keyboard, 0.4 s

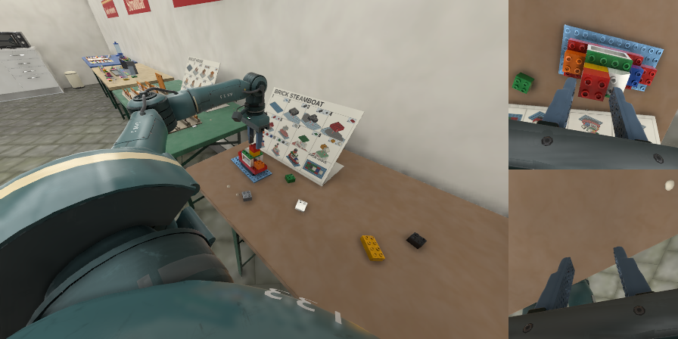R 461 374 -157, 0 100 0, 42 0 -91, 48. L 3 346 573, 0 100 1, -57 0 82, 41. Base. Head 47 40. Camera 1258, 0 64 77, 100 0 0

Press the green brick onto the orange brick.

L> d68 f12 w8 k1 e6 z12
